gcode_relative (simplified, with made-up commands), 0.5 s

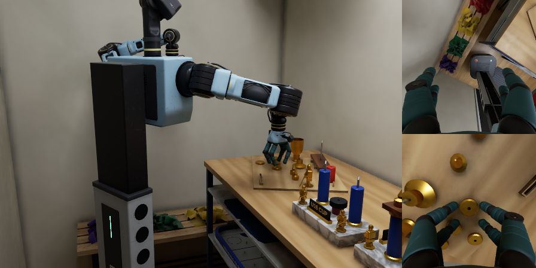R 503 -250 47, 0 0 -100, -95 32 0, 36, tips 19 -26 131, 19 26 131, -19 26 131, -19 -26 131. L 369 242 342, 0 0 -100, 0 -100 0, 112, tips 19 66 131, 19 -66 131, -19 -66 131, -19 66 131. Base. Camera -836 -1069 534, 71 67 -23, 68 -73 -1

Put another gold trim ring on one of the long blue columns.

T1 G91 G1 X-0.7 Y-1.2 Z-4.0 A-0.1 B0.2 C-0.2 S35.4
